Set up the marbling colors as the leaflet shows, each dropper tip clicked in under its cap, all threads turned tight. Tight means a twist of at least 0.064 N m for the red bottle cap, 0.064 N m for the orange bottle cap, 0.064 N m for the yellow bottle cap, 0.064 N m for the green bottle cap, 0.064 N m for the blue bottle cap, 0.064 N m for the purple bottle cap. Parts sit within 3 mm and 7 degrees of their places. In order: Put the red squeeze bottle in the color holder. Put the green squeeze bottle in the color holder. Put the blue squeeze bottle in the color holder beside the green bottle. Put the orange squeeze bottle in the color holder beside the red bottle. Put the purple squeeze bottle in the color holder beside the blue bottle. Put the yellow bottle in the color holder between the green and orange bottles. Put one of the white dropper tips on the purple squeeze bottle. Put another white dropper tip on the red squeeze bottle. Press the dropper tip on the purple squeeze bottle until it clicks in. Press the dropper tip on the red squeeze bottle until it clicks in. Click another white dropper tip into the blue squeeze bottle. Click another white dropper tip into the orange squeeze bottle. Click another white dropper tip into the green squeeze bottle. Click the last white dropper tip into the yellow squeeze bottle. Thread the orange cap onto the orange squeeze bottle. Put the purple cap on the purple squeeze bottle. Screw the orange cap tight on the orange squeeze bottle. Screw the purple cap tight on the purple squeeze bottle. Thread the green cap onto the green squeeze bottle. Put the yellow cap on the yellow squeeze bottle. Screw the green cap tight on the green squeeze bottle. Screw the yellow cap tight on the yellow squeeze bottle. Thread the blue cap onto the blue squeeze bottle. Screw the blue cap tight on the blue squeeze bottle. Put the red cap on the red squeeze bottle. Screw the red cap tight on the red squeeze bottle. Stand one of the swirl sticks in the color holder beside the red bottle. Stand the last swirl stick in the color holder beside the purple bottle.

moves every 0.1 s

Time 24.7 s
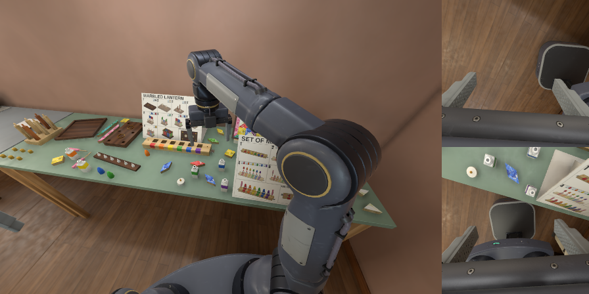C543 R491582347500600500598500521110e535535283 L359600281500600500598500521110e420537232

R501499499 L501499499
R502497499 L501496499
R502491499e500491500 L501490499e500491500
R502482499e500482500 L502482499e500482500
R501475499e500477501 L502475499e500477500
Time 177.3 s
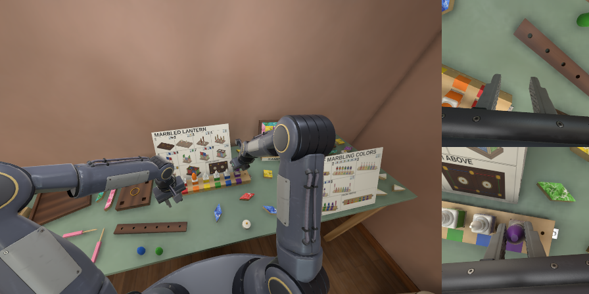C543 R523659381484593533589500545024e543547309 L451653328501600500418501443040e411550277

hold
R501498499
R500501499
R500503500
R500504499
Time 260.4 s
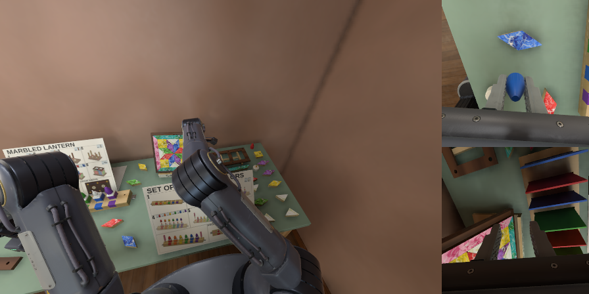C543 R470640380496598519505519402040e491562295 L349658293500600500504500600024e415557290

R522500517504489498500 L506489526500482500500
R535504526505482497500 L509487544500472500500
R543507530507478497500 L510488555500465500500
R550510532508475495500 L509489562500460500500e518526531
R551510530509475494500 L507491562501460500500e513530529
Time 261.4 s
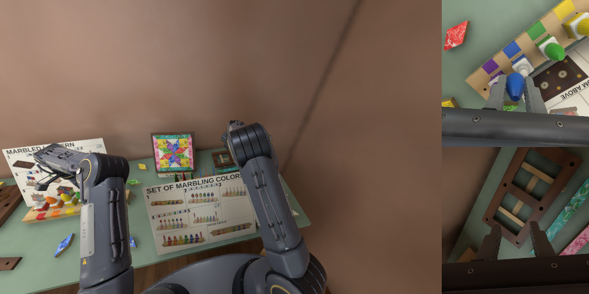C543 R515650409491591540576532443040e520559316 L352652342500600500413500550024e423578311

R554514529510475490500
R553515529510476489500
R552515529510476489500e543519523 L501499499
R551515529511476488500
R551516530511477487500
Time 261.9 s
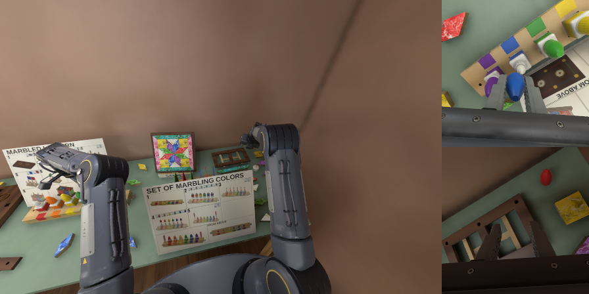C543 R543658425489585552597520488040e544567328 L352652344500600501411500546024e422579311

R547516529510479488500
R542515527509481488500
R531511521507485491500
R520508514505490494500
R510504507503495497500
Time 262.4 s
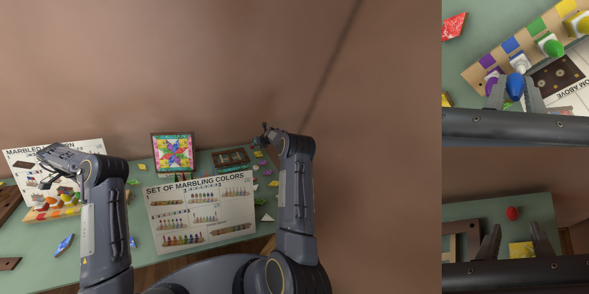C543 R562666438487579559598502519040e561580335 L352652343500600501411500546024e422579311

R503501502
hold
hold
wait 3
R499498498
hold
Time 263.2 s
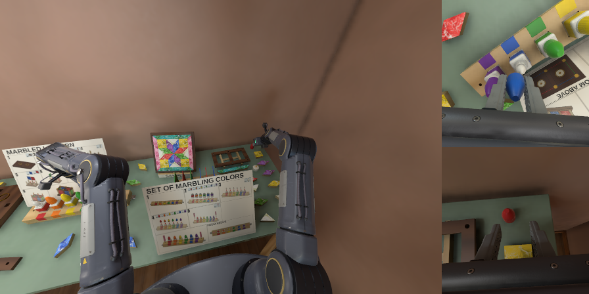C543 R563666439487579560598501521040e562581335 L352652343500600501411500546024e422579311

R499499499
hold
hold
R499501500500496499500
R498503502500492499500
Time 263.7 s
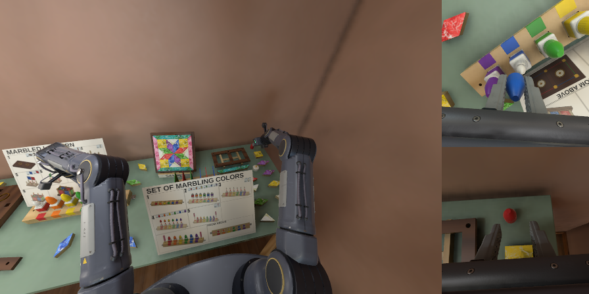C543 R562666439486579560597500523040e562582335 L352652344500600501411500546024e422579311

R498505503500490500500
R498505503500489500500
R497506503500488500500
R497506504500488500500
R496507504500489501500
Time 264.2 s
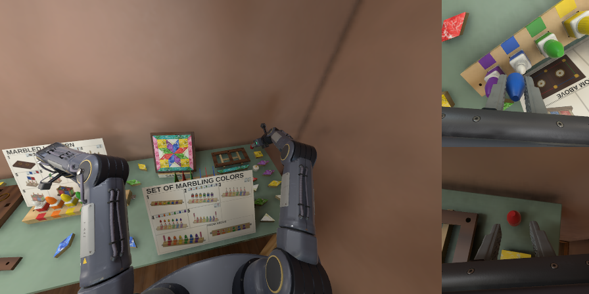C543 R560670442474579555590500544040e567591337 L352652343500600501411500546024e422579311

R495508505501491501500
R494514509501494500500
R492520513
R491521514
R493517511
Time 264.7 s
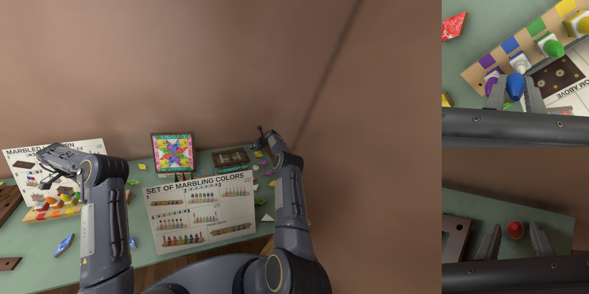C543 R557678447469579553586500550040e565607342 L352652343500600501411500546024e422579311

R496509505
R499502501
R500498499
R499500498500500500480
hold
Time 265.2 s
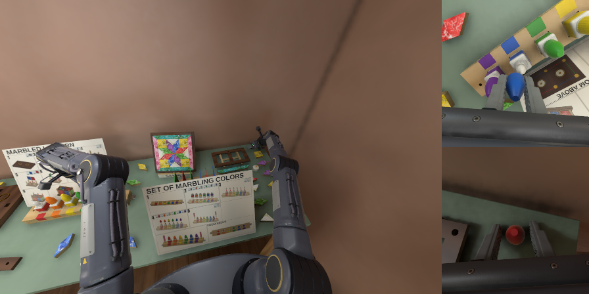C543 R556681449469579553587500550039e563614343 L352652343500600501411500546024e422579311

hold
hold
hold
hold
R500499498500500500495
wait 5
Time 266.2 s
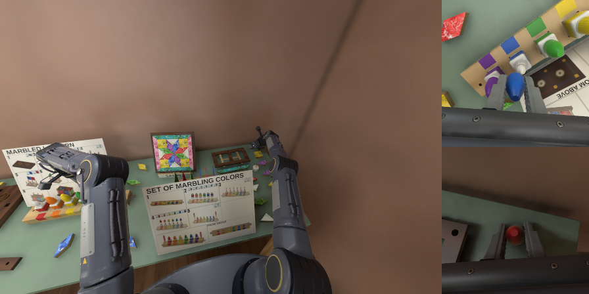C543 R556681449469579553587500550024e563614343 L352652343500600501411500546024e422579311

R500498497
R501498497
hold
hold
hold
L495502498
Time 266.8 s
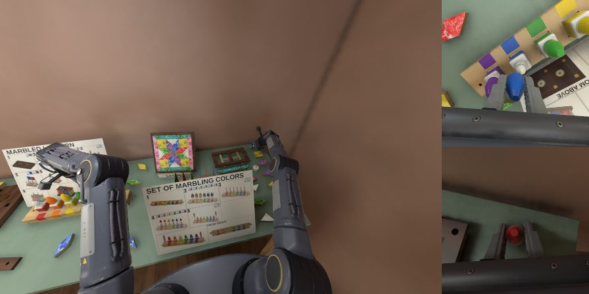C543 R556680449469579553587500550024e563613342 L352652343500600501411500546024e422579311

L490505497
L492508497
L497509499
L500511499
L500512499
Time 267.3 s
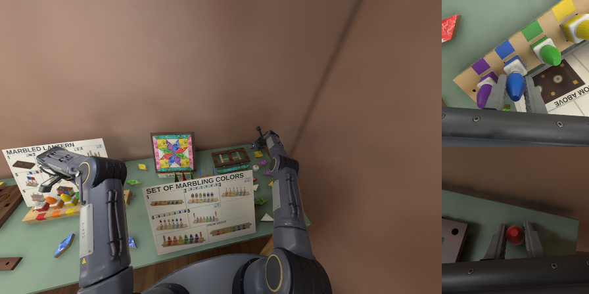C543 R556680449469579553587500550024e563613342 L349656343500600501411500546024e419582311

L500510499e500509504
L500506499
L501504499
L500504498
L500505499
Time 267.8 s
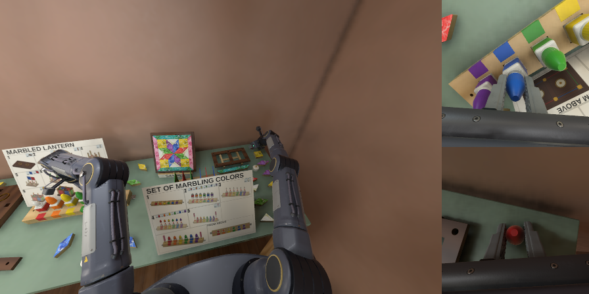C543 R556680449469579553587500550024e563613342 L349660343500600501411500546024e419584312

L500504499
hold
L500500499
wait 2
L500500499500524500500
L500500499501549501500
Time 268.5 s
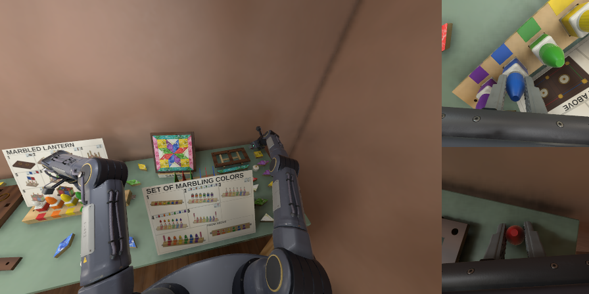C543 R556680449469579553587500550024e563613342 L349662343500600500418500557024e418584312

L500500498501560501500e496494496
L500500498500560501500
L500501499500560501500
L500500499500560500500
L500500499501560500500e493494494
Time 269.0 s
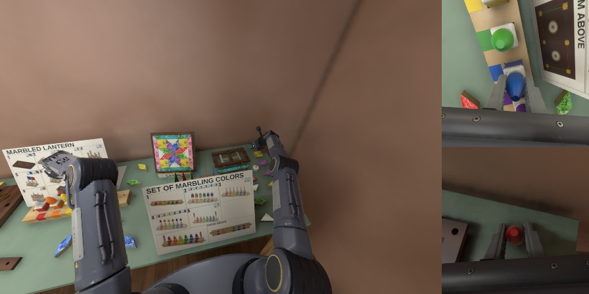C543 R556680449469579553587500550024e563613343 L349662343500600500523500597024e416579309

L500500499501561501500
L500500499501561501500
L500500499500562501500
L499500499500560500500e491497493
L499500499500560500500
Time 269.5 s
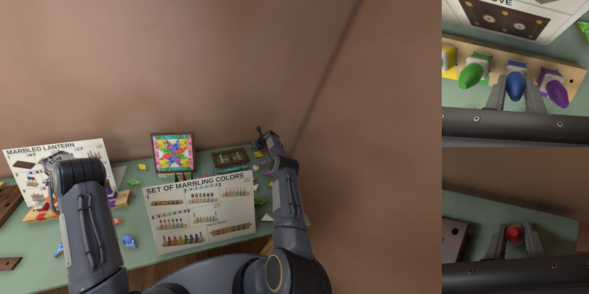C543 R556681449469579553587500550024e563614343 L349662343500600500597500522024e412575304

L500500499501560500500
L500500499501560501500
L500500500501561501500e492497493
L500500500500560501500
L500500500500560500500
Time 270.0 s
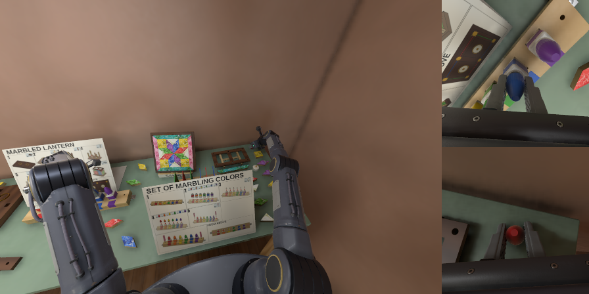C543 R556680449469579553587500550024e563613343 L349662343499600500565500424024e407573300

L500500500501560500500
L500500499501561500500e491498492
L500500499501561500500
L500500500501558500500
L501500500501553501500
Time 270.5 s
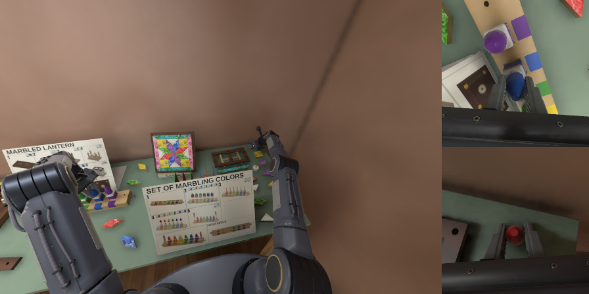C543 R556680449469579553587500550024e563613343 L349662343500600500464500407024e402571295

L501500500501532501500
L500500499501513500500
L500500499
hold
L500500499500500500510
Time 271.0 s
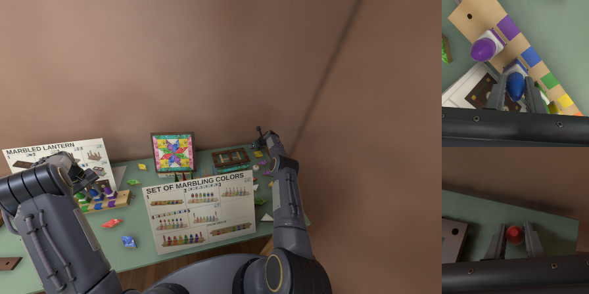C543 R556680449469579553587500550024e563613343 L349662343500600501446501416024e400570293

L500500499500500500509
hold
hold
hold
R500499498
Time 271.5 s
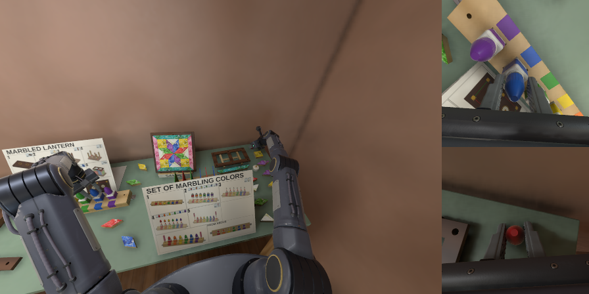C543 R556680449469579553587500550024e563613343 L349662343500600501446501416033e400571293

L501499499500496500500
L501499499500477500500
L501499499500456500500
L500499499500444500500
L500499499500443500500
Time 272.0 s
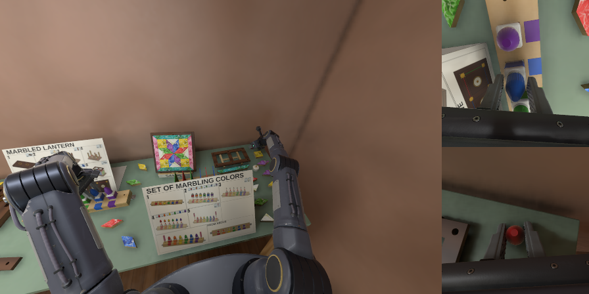C543 R556680449469579553587500550024e563613342 L349662343500600501497501400033e403571295

L500499499500443499500
L501499499500442499500e510506512
L501499499500442500500
L501499499500442500500
L500500499500443499500
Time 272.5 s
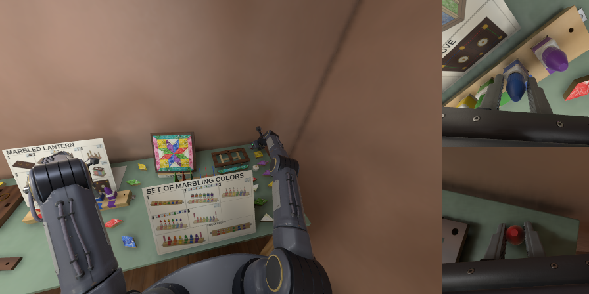C543 R556681449469579553587500550024e563613342 L349662343500600501590501456033e407572300

L500500499500443499500e508509511
L500499499500441500500
L501499499500443500500
L501499499500442499500
L500500499500443499500e507511510
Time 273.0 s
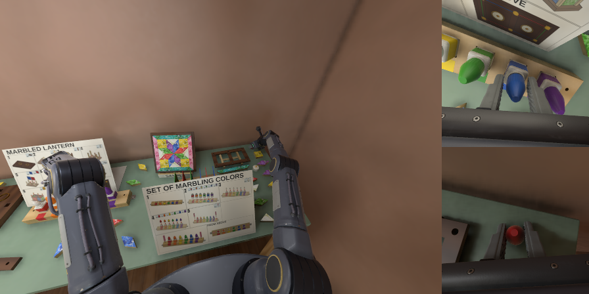C543 R556681449469579553587500550024e563613342 L349662343500600501588500548033e411575304

L500499499500443500500
L500499499500443500500
L500499498500442499500
L500499499500441499500e506512509
L500499499500442500500
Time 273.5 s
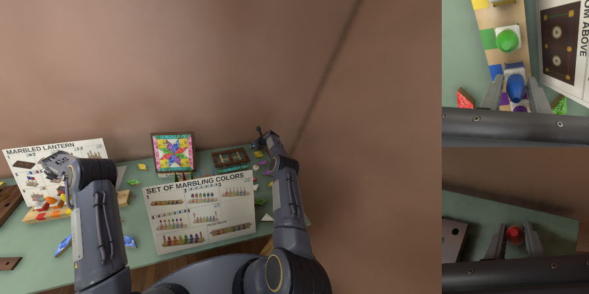C543 R556680449469579553587500550024e563613343 L349662343500600500503500600033e415580308

L501500500500442500500
L500500499500442500500
L500499499500443500500e505511507
L500499499500442500500
L501499499500442500500
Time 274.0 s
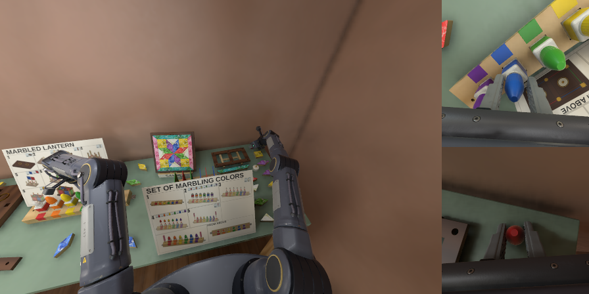C543 R556680449469579553587500550024e563613342 L349662343500600500410500543033e418584312

L500499499500441500500e503511506
L500500499500443500500
L500500499500442500500
L500499499500443500500e503510505
L500499498500442500500
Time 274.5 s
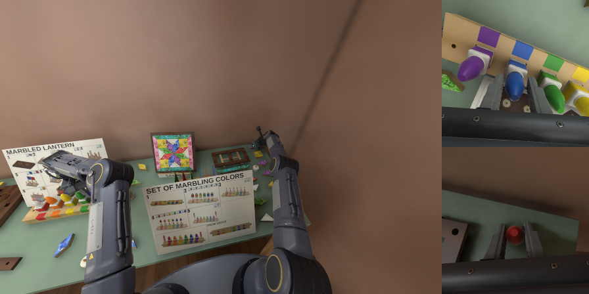C543 R556680449469579553587500550024e563613342 L349662343500600500418500443033e420589314

L501499499500445500488
L500499499500465500500
L500499499
hold
hold
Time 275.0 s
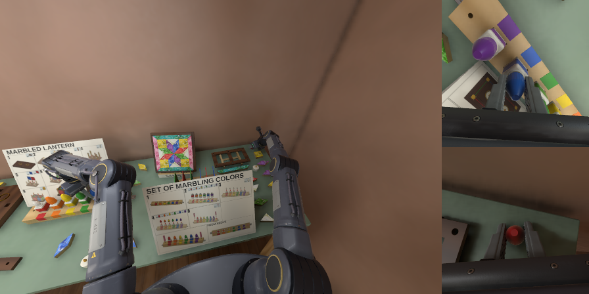C543 R556681449469579553587500550024e563613342 L349662343500600500447500415024e421590315

L500500499501500500495
hold
L500500499500500500495
hold
hold
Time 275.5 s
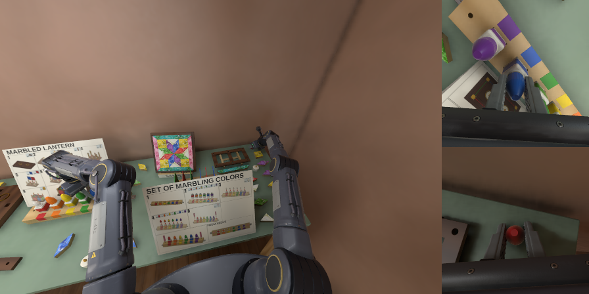C543 R556681449469579553587500550024e563613342 L349662343500600500447500415024e421590315

hold
L500500499501524500500e500501500
L501500499501549500500
L501500499500560500500
L500500499500561500500e496494496
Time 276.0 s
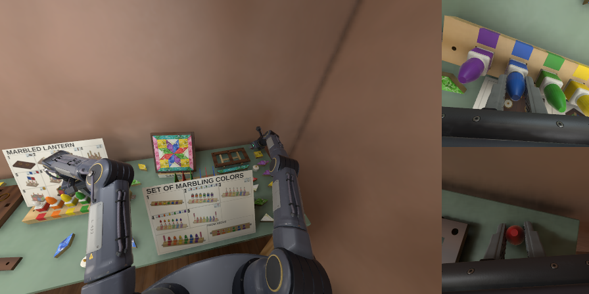C543 R556681449469579553587500550024e563614342 L349662343500600500410500456024e420588314

L500500498500560500500
L500500498500560500500
L500500498500561500500e495494495
L500500498500562500500
L500500498500561500500
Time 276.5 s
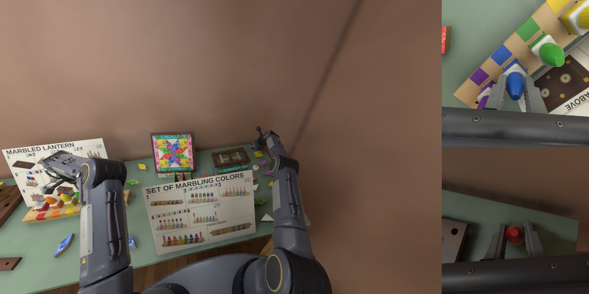C543 R556680449469579553587500550024e563613342 L349662343500600500427500568024e418584311

L499500499500560500500e494495495
L499500499500560500500
L499500499500560500500
L499500498501562500500e494494494
L499500498501562500500
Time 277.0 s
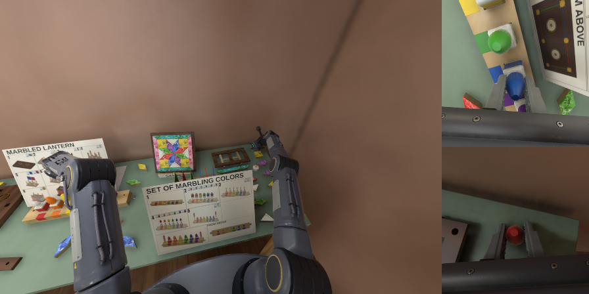C543 R556681449469579553587500550024e563613343 L349662343501600500528500596024e415579308

L500500499500560501500
L500500499500560501500
L499500499500560501500e493496494
L499500499500560500500
L499500499500561500500
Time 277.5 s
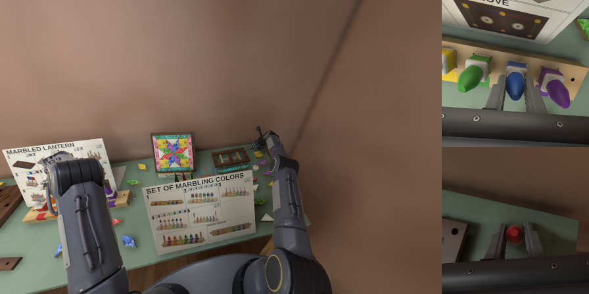C543 R556681449469579553587500550024e563613343 L349662343500600499598500519024e411576304

L500500499501561500500
L500500499501561500500e493496493
L500500500501559501500
L500500500500561501500
L500499500500561500500
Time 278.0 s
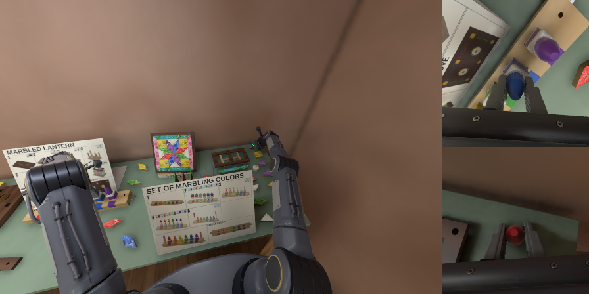C543 R556681449469579553587500550024e563614343 L349663343500600499561500421024e406573299

L500499499501560500500e491499493
L500500499501561500500
L501499499501560500500
L501499499500557500500
L500500499500544500500
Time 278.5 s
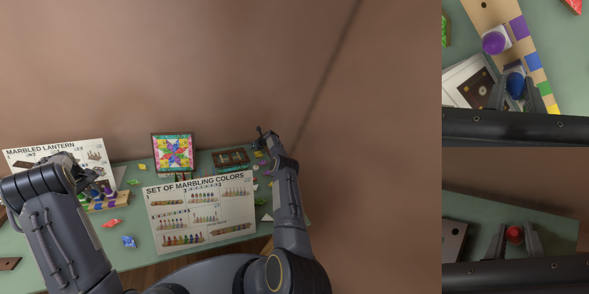C543 R556680449469579553587500550024e563613343 L349663343500600500461500408024e401571294

L500499499500528500500
L500499499501513500500
hold
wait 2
L500499499500500500510
L500499499500500500509
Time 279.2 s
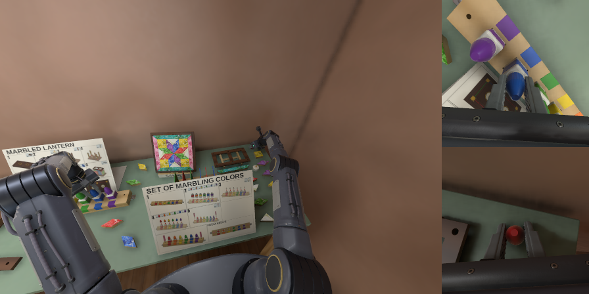C543 R556680449469579553587500550024e563613342 L349663343500600500446500416024e400571293

hold
hold
hold
L501500499
L501500499500487500500
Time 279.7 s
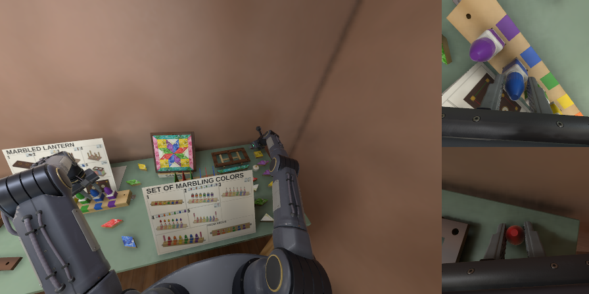C543 R556680449469579553587500550024e563613342 L349663343500600500448500415033e400571293

L501499499500464500500e508503510
L501499499500447500500
L501499500500441500500
L500499499500440500500
L500500499500439500500
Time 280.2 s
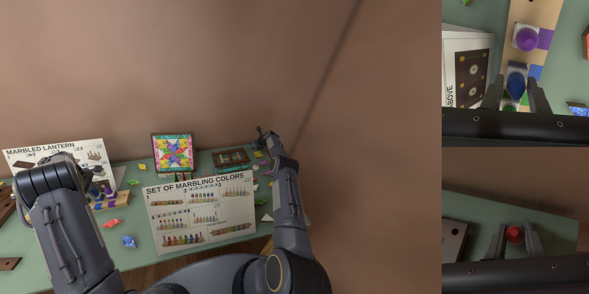C543 R556680449469579553587500550024e563613343 L349663343500600500541500409033e404572297

L501500499500439500500e511507513
L501499498499439500500
L501499499500454500488
L500499499500475500500
hold
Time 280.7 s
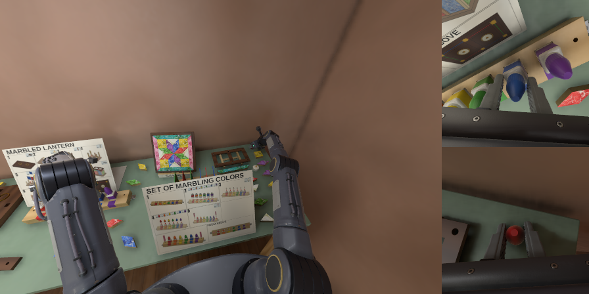C543 R556680449469579553587500550024e563613342 L349663343500600500593500462029e408573301

hold
hold
L500500499500500500495
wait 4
L500500499500525500500
L500500499500548500500
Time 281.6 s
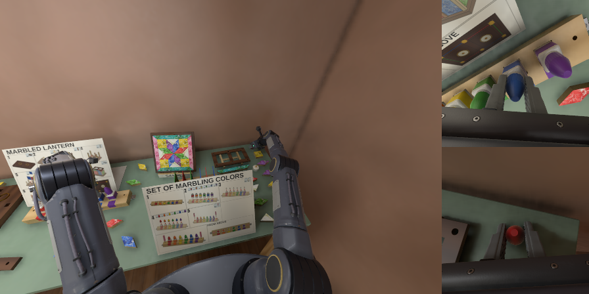C543 R556680449469579553587500550024e563613342 L349663343500600500587500450024e407573300

L500500498501551500500e493498494
L500500498501545500500
L500500499500543500500
L500500499500540500500
L500499499500532500500
